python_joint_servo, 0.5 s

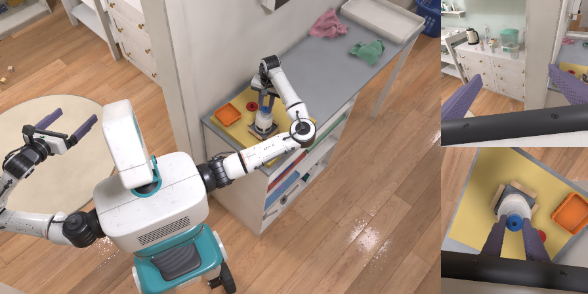R joints 31 104 -23 93 -77 98 -134, 327 -576 185, 0 0 -100, 76 66 0, 31. L joints 84 59 -16 135 95 -80 -137, 373 133 477, 70 -66 -29, -66 -75 9, 128. Torso joints 365. Base. Camera -515 -32 1413, 51 -20 -84, -41 -91 -4
right.servo_j([0.537, 1.821, -0.400, 1.624, -1.344, 1.702, -2.330])
right.gripper.move(0.031)
left.servo_j([1.458, 1.026, -0.282, 2.353, 1.656, -1.393, -2.393])
left.gripper.move(0.128)
torso.move(0.365)
base.move(0.000, 0.000, 0.000)

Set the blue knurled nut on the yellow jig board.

right.servo_j([0.519, 1.817, -0.356, 1.613, -1.346, 1.731, -2.292])
right.gripper.move(0.021)
